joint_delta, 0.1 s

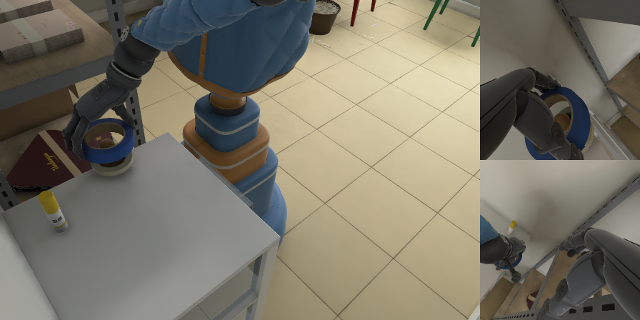R joints 148 4 -96 104 -74 82 -83, 359 68 389, 0 0 -100, 100 0 0, 96, tips 17 -13 122, 29 106 124, 6 107 125, -18 107 121. L joints -59 145 42 123 45 -48 100, 487 164 83, 0 0 -100, -99 16 0, 96, tips 17 12 121, 29 -107 123, 6 -109 123, -18 -104 121. Torso joints 391. Camera 686 778 633, -49 -50 -72, -75 66 5

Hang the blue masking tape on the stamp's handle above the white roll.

R500500500500500500500500 L460504500486456497522493t500487503i500510503m500504501r500504500
